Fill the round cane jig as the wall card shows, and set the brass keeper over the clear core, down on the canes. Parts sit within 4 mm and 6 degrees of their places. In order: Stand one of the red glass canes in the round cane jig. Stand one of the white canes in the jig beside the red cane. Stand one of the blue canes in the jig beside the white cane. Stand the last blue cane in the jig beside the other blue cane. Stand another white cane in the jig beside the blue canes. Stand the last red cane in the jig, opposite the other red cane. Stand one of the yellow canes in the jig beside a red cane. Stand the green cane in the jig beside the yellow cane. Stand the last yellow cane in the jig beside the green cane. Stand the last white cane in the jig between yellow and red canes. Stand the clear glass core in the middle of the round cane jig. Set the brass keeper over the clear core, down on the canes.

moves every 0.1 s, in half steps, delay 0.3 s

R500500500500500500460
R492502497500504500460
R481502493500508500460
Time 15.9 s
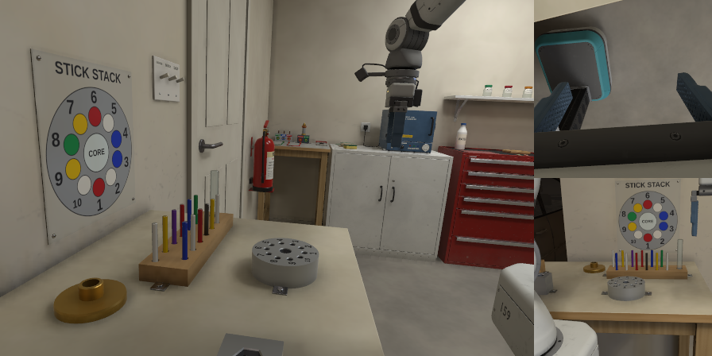C512 R573516438500600500527500596110e601417359

R459506484500512500460
R435510473500514500460
R416514467500514500460
R407516463500516500460
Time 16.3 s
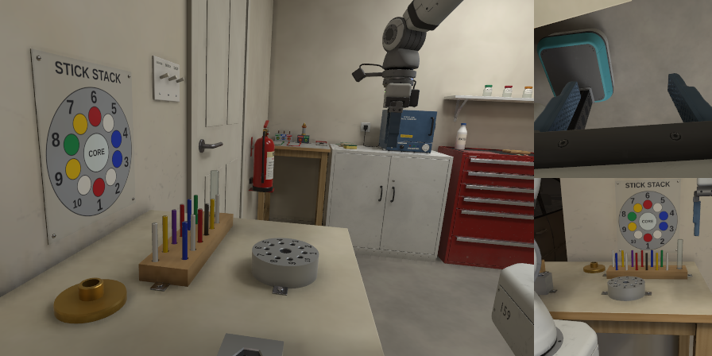C512 R571516437500600500530500595087e601417359

R401516461500516500460
R399516461499516502468
R399516461499518502500
R401514461499518502500
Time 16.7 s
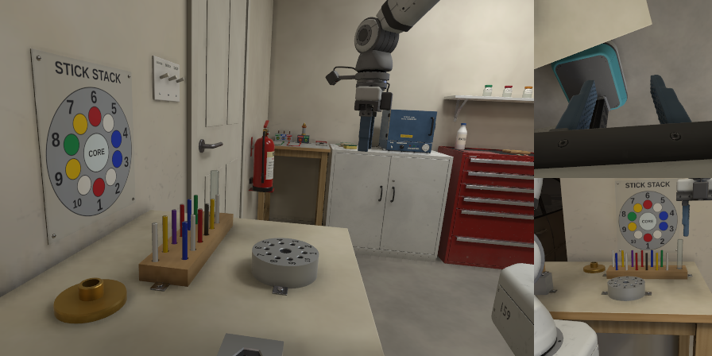C512 R553520430500600500541500591051e596417359

R402516460500518500500
R399516461502518501500
R399516461501518503500
R401514461499516502500
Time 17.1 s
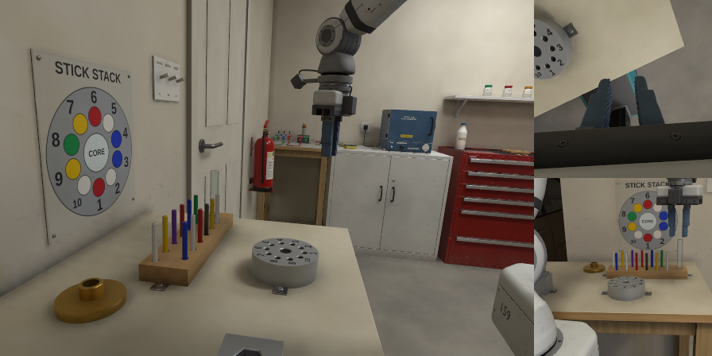C512 R531523422500600500552500585024e587419361

R401514461499516502500
R399516461499518502500
R399518461499518502500
R401518461500518500500
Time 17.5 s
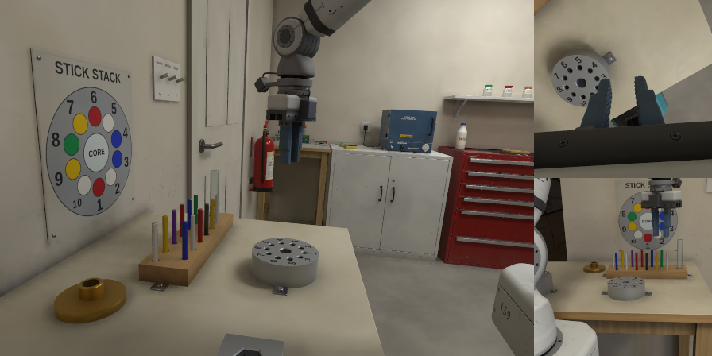C512 R510526413500600500563500578024e576423362

R403520462500516500500
R404522460499516502500
R413526463499516502500
R428530471499514502500
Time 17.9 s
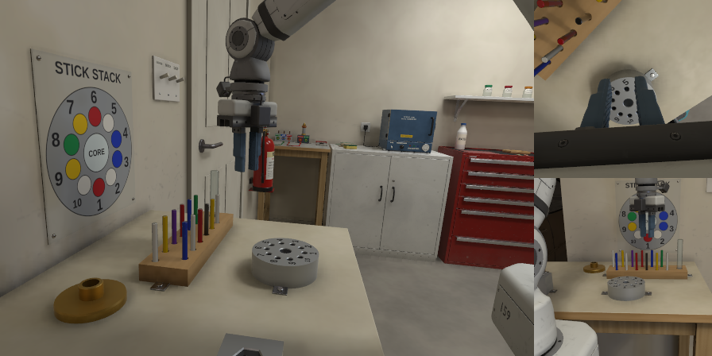C512 R489530405501600500573499569024e563430363

R450530480499514502500
R472528490499514502500
R487518495
R496508499500504500500
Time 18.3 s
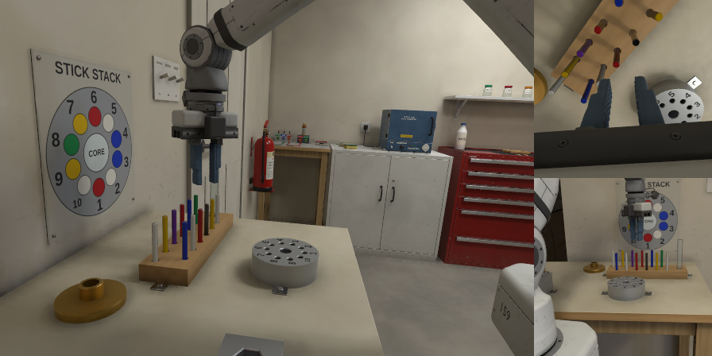C512 R471536399500600500580500560024e550439362

hold
hold
hold
R502502501
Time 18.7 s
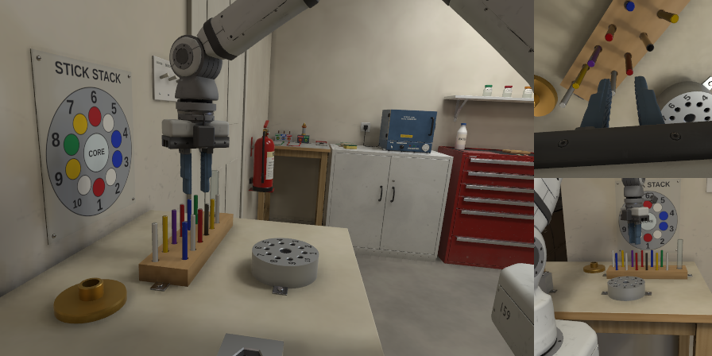C512 R469540398500600500583500555024e546442363

R504512501
R507528505
R508548507
R506558506
R504552501
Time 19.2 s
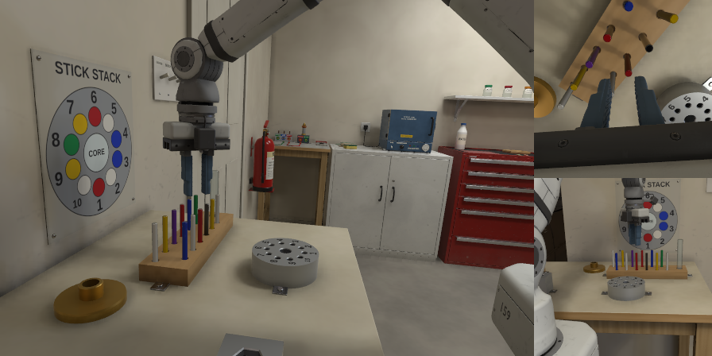C512 R469541398500600500583500555024e546442363

R503538499
R500520500
hold
hold
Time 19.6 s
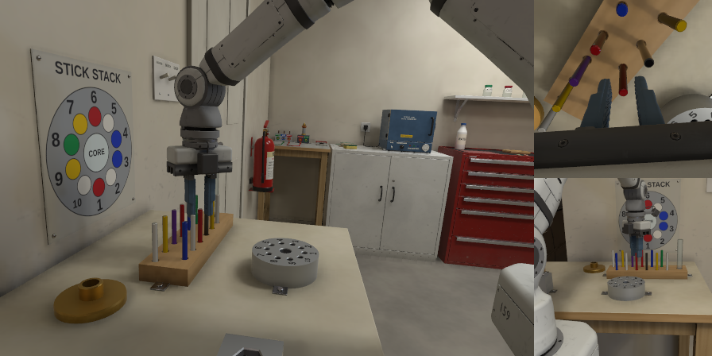C512 R470552399500600500583500555024e543446365

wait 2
R500498500499498502476
hold
R500500500500500500500
hold
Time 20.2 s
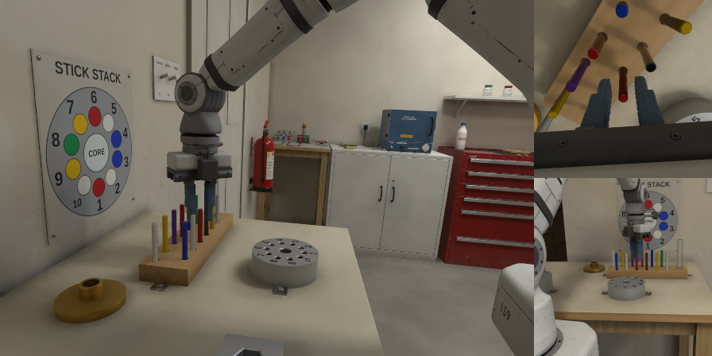C512 R470554399500600500583500555024e542447365

R501500498
hold
hold
hold
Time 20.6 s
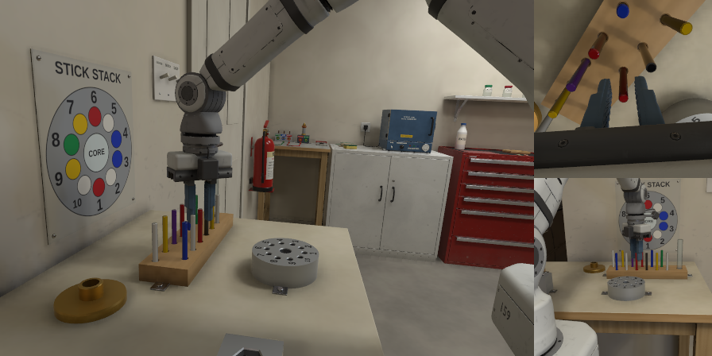C512 R470554399500600500583500556024e542447365

hold
hold
R500498500
R500482500
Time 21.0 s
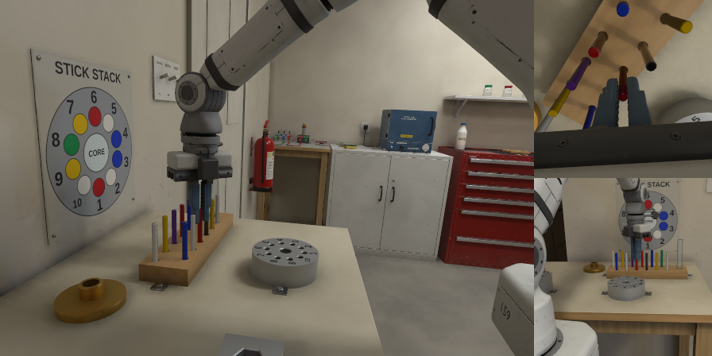C512 R470554399500600500583500556008e542446365

R500462500
R502432501
R502410501
R509408499
R521418495
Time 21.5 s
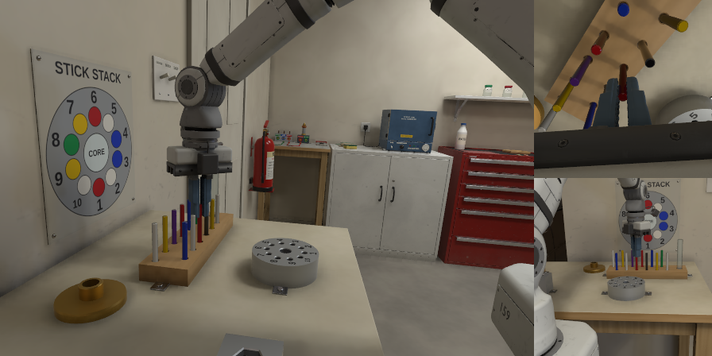C512 R470550399500600500583500556008e544445365

R537436490
R556454486
R581474481
R597488477
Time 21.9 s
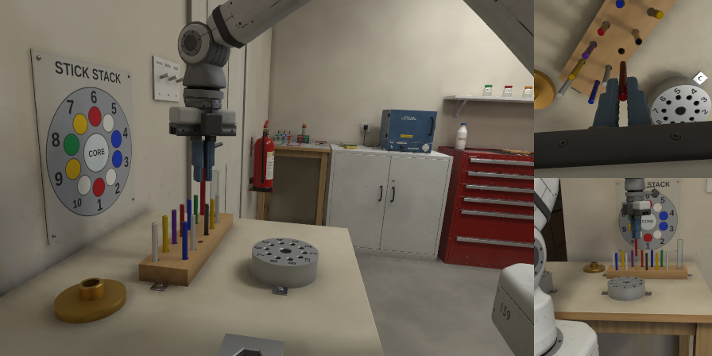C512 R472532398500600500583501556008e551438362

R608494474
R611498473
R609500472
R604506475
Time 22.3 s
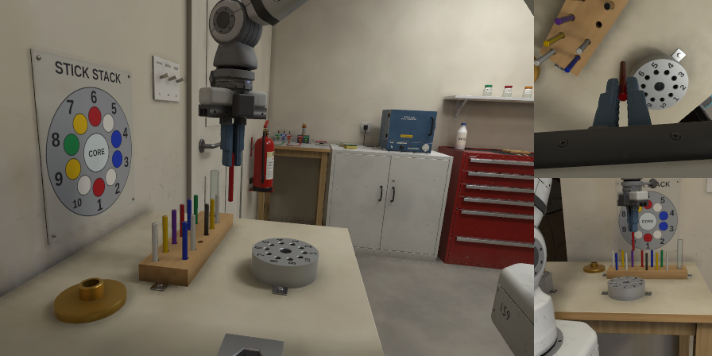C512 R488525394499600500583501556008e564427357

R586520479
R562536486
R532556492
R511568498
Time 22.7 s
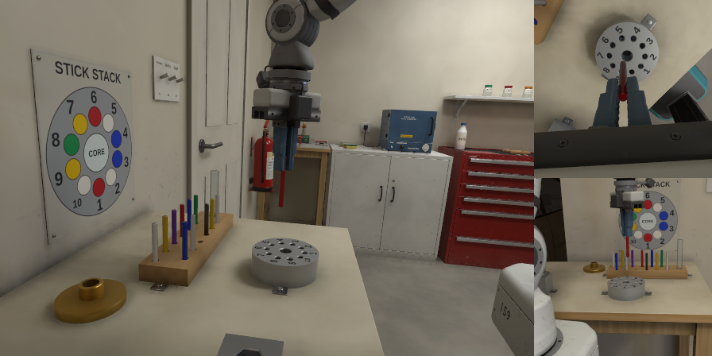C512 R511526388499600500583501556008e581419350

R502562501
R500546500
R500524500
hold
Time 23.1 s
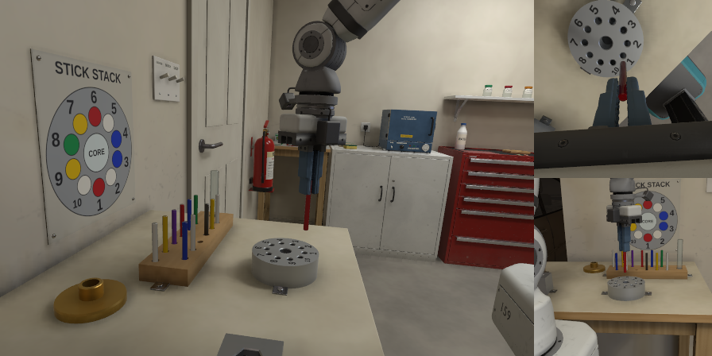C512 R519536386500600500583500556008e582419350

hold
hold
hold
R501506498
